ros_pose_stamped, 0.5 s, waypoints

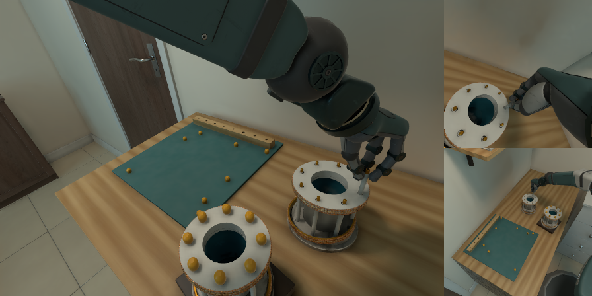R 723 -266 166, 9 -3 -100, 91 -40 10, 0, tips 15 37 124, 21 50 125, 4 53 125. Base. Camera 403 -362 425, 44 70 -57, 79 -61 -13
pose: {position: {x: 0.7229, y: -0.2657, z: 0.1659}, orientation: {x: 0.836, y: 0.547, z: 0.030, w: 0.039}}
gripper: {position: 0.0000}
thumb: {thumb_x: 0.0152, thumb_y: 0.0374, thumb_z: 0.1239}
index: {index_x: 0.0213, index_y: 0.0499, index_z: 0.1254}
middle: {middle_x: 0.0036, middle_y: 0.0535, middle_z: 0.1251}
base: {forward: 0.0000, left: 0.0000, turn_left: 0.000}

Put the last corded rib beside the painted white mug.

pose: {position: {x: 0.7235, y: -0.2659, z: 0.1384}, orientation: {x: 0.833, y: 0.552, z: 0.031, w: 0.042}}
thumb: {thumb_x: 0.0152, thumb_y: 0.0393, thumb_z: 0.1244}
index: {index_x: 0.0205, index_y: 0.0488, index_z: 0.1245}
middle: {middle_x: 0.0038, middle_y: 0.0522, middle_z: 0.1255}
base: {forward: 0.0001, left: 0.0000, turn_left: 0.000}
